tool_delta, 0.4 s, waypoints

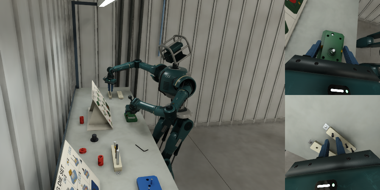R -289 730 2057, -1 100 0, -91 0 42, 22. L -56 761 1613, -17 71 69, 97 0 24, 72. Base. Camera 817, 2 35 94, 100 -6 0

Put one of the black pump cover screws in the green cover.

R500500500500500397500 L501500482500500500501 B500500500
